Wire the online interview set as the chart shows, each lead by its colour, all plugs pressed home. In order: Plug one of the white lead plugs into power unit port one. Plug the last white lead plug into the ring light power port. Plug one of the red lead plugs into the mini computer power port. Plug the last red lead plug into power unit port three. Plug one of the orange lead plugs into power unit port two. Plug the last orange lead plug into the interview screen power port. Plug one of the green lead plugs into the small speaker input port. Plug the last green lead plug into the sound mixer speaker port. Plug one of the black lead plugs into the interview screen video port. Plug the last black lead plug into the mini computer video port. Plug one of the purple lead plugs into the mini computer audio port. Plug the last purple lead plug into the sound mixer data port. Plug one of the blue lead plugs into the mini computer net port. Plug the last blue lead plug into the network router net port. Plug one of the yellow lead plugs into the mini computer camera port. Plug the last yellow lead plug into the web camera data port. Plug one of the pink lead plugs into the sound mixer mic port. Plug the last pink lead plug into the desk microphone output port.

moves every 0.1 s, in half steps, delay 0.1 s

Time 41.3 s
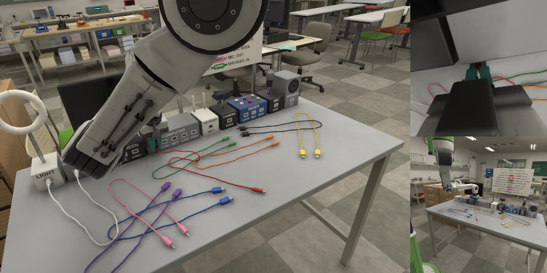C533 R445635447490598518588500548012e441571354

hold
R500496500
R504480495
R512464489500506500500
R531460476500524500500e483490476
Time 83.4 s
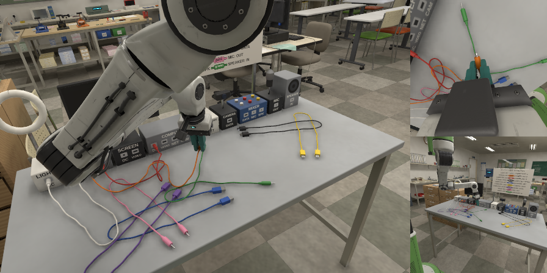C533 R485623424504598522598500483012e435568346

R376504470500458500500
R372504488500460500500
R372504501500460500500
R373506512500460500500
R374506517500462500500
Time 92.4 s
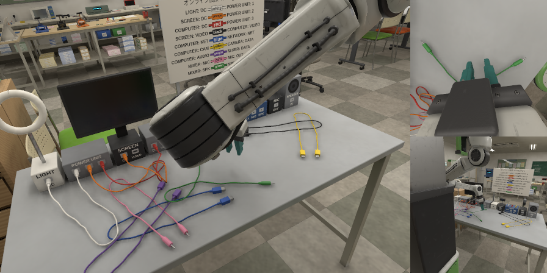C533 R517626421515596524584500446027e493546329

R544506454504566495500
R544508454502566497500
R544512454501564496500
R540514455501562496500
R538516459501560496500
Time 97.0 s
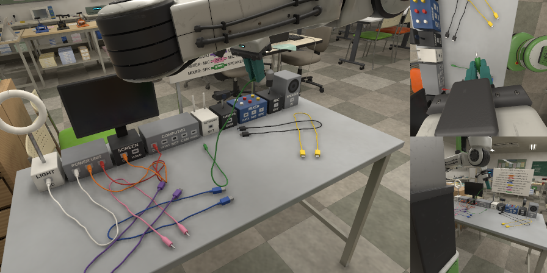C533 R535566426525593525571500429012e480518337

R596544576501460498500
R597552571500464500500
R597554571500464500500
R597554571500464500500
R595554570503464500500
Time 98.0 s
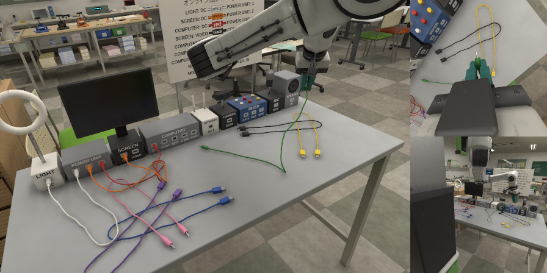C533 R584593466504593536599500489012e500547418

R557564596502462501500e592536560
R546566600500462500500e588532550
R536566605501464498500e583524543
R525566610503466500500e582524535
R521566609503466500500e586522530
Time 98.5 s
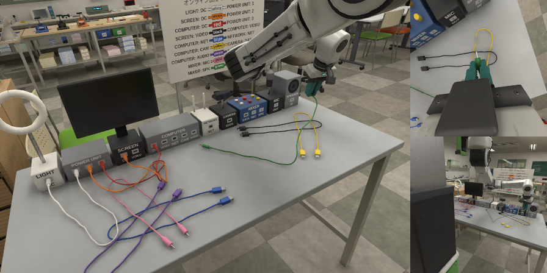C533 R597610492491593535597500522012e524556435

R516564602501466498500
R512560594501470498500
R505556578503478500500
R498552557503486500500
R490546538
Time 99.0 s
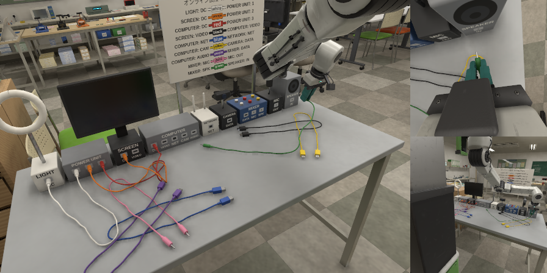C533 R601627515482593532589501546012e547559443

R487538526
R488526518
R491516511
R494506508
hold
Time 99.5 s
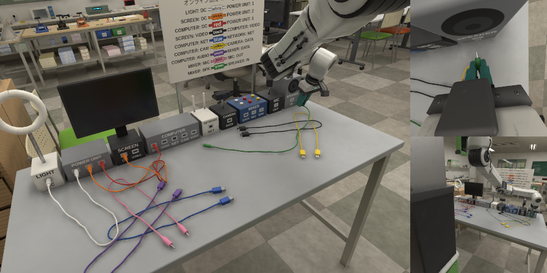C533 R599635520482593532588500548012e552560443

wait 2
R500500500
hold
R499500504
R498498509
R500498510
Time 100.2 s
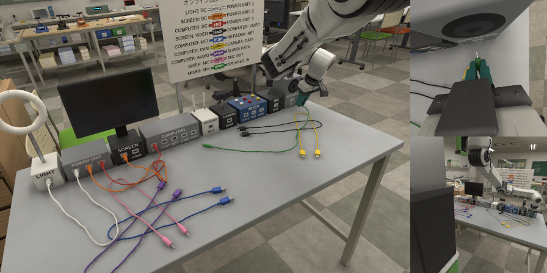C533 R598635521482593533588500548012e553560444

R501498511
R501498511
R498500512
R498500512
R498498512
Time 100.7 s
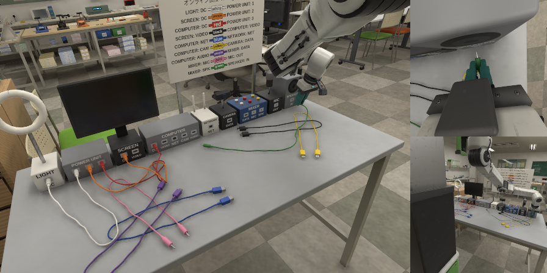C533 R598635524482593532588500548012e555558445

R500498510499500502500
R497500510
R495498509
R494498508
R495498509
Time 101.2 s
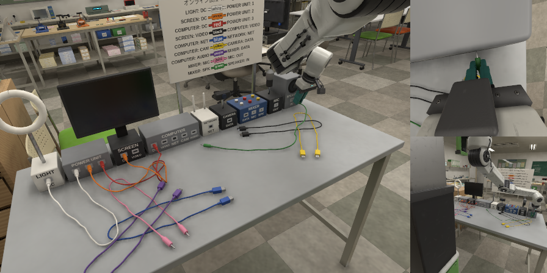C533 R597634527482593532588501548012e557557446

R495500509
R495500509
R494500511
R494500513
R493500512
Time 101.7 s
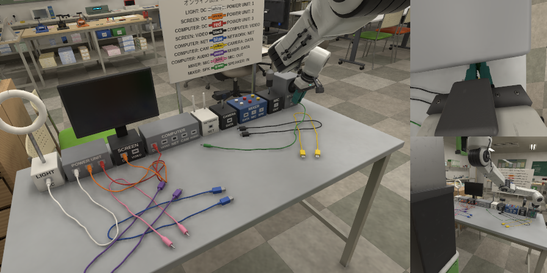C533 R597634529482593531588501548012e558556447

R493500515503500500500
R492500517
R492500517
R494500511
R495500509
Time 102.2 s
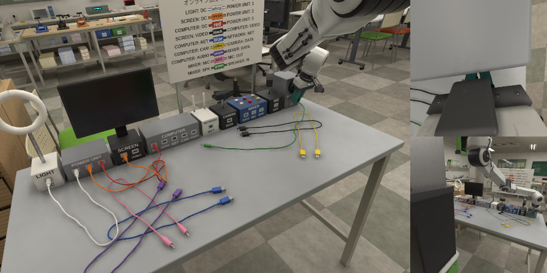C533 R596634530482593531588501548012e560555448

R498500506
R498500503
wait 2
R499500502502500501510
R500500500502500501512
hold
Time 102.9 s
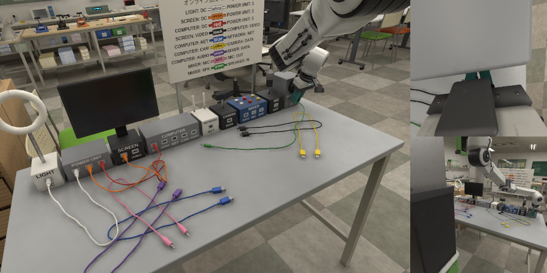C533 R596635530482593532588501548012e559555447

hold
hold
hold
hold
R501496498e496494502
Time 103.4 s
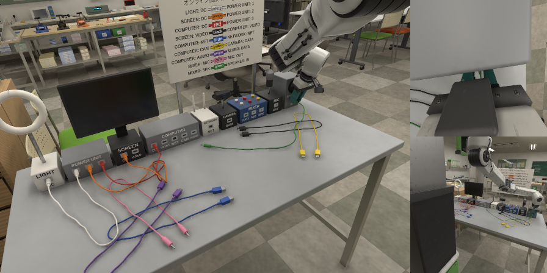C533 R596635530482593532588501548024e559555447

R502482491e483494502
R503464480500498497500
R498460448498492499503
R491464414497486498500
R471474395497480498500
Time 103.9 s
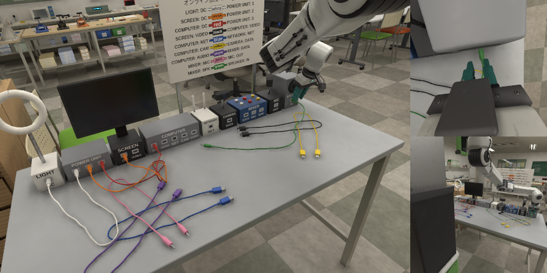C533 R596628522481593531586500551024e552556446

R445484390494476498500e414536444
R417494401494476498500e410530436
R397500418494476498500e411528429
R383504432494476498500e416524423
R379506437494476498500e421520419
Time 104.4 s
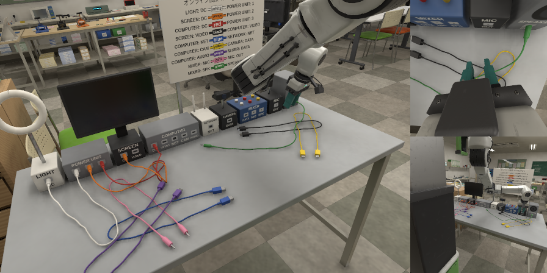C533 R577625498479595524574499567027e529565430

R376504440495476496500e425514418
R378506442495476496500e430512414
R378506442495476496500e437506412
R376504440497478498500e443502411
R376504440497478498500e448500411
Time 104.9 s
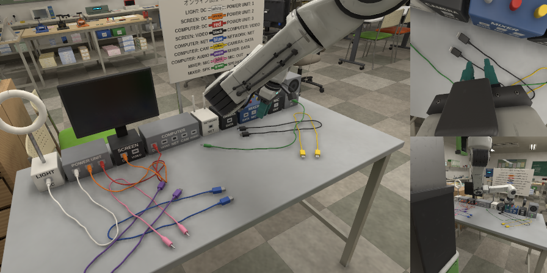C533 R548626484478596517560499580027e510569408

R378504442495478496500e456498414
R381504441495476496500e462494416
R381504441497476498500e468490418
R382508442498478496500e475490422
R390514446498480496500e482492432
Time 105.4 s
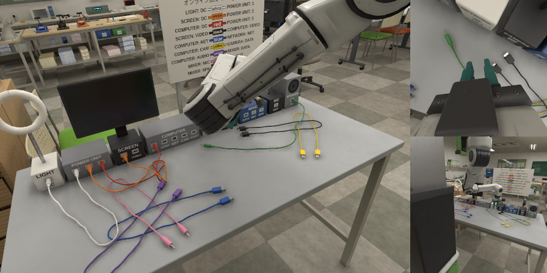C533 R513627467478597510540500592027e499568385

R408518455497482498500
R432518467498486499500
R456514481498492499500
R476510489498496499500
R491504495500498500500
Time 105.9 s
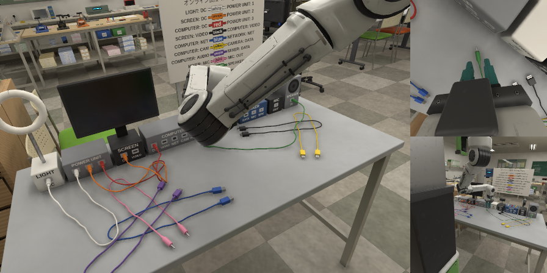C533 R494632458480598506529500596027e496567372

hold
hold
hold
R502514501500502500495
R502530501
R502540501500502500500
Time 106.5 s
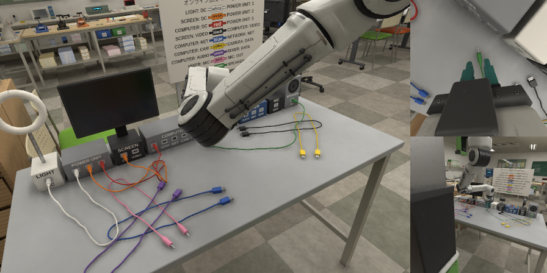C533 R494633457480598506529500596027e497567372

R503540502
R502536501e506506505
R500526500
R500514500
hold
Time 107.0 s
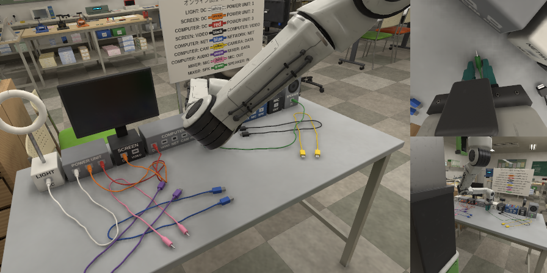C533 R494643458480598506529500596022e499570373

hold
R500498500500502500478
hold
R500500500500500500500
hold
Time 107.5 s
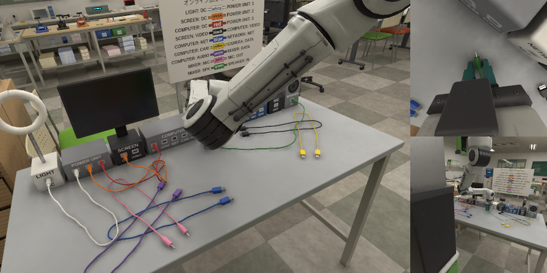C533 R494643458480598506530500595022e499570373

hold
hold
hold
hold
R501480498
R506458499
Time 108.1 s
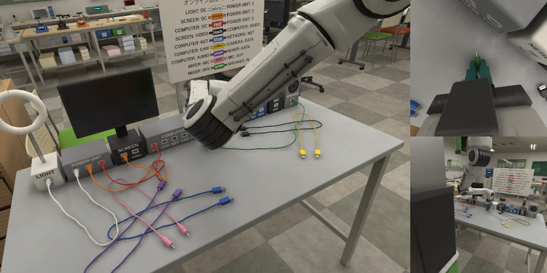C533 R494643458480598506530500595011e499570373

R527438496500506500500
R553428494500512500500
R580422489500518500500e485484496
R598422489500522500500e487484507
R609426492500526500500e491488524
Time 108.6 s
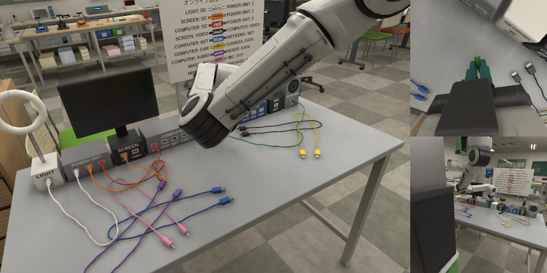C533 R504628456480598508537500593011e496567371

R615434499498526499500e499494543
R621448514498526499500e508500567
R624464530499526502500
R625480543499528502500
R623492551500526500500e526486615
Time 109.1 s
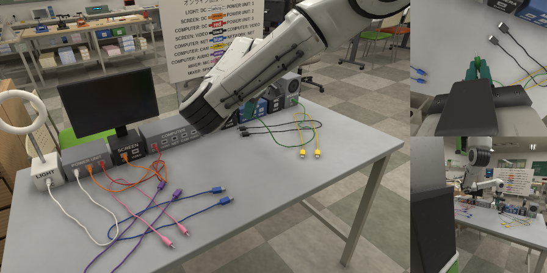C533 R534612458482598512558500582011e497566384

R615504561501526498500e532478617
R607514572501528498500e547488608
R588528588501530498500e556494593
R559538600503530500500e552490579
R510548603503528500500
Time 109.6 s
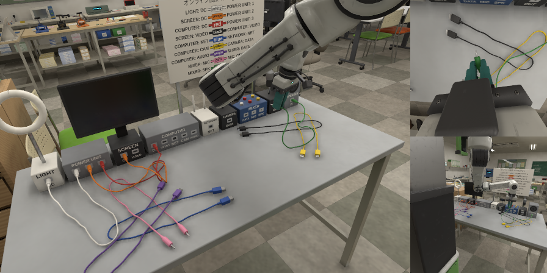C533 R563614476486598516576501564011e508563413

R471556594503524500500e520500523
R455556576503518500500
R462554557501512498500
R473548540
R480542525
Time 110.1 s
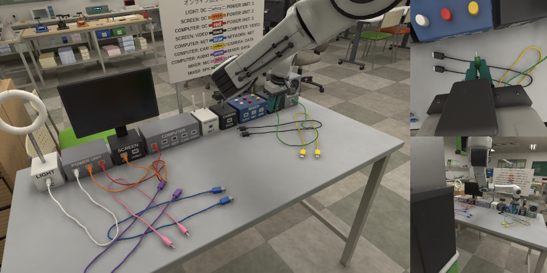C533 R561627496489598518587501549011e515563422

R485532516
R488518511502500501500
R495508506
hold
hold
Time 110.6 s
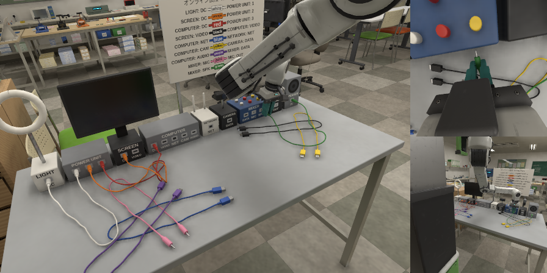C533 R557635502489598519588500548011e518564423

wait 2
R500500503
R503500505
R505498509
R507498511
R503498510
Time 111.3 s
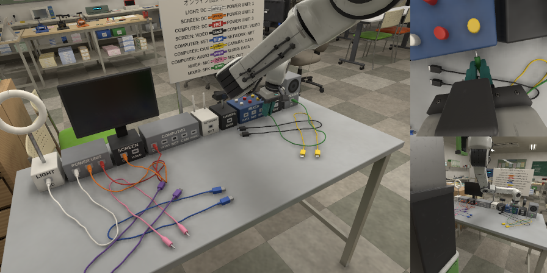C533 R558635503489598519588500548011e519564424

R498500509
R495500509
R495500509
R493500512
R493500512
